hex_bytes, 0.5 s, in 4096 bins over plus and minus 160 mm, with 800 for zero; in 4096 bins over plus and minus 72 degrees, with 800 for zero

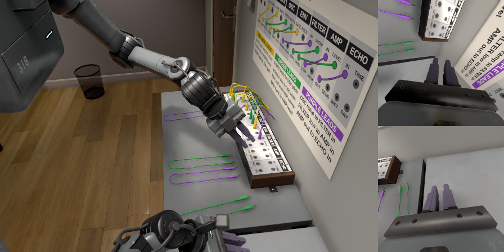R 85 610 304, 77 62 14, 18 0 -98, 16. L 137 526 575, 64 76 -12, 76 -61 23, 16. Base. Camera 729, -3 63 78, 100 5 0

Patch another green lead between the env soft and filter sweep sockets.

800800800800800800D597E075976270A7FCCD3D38800800800
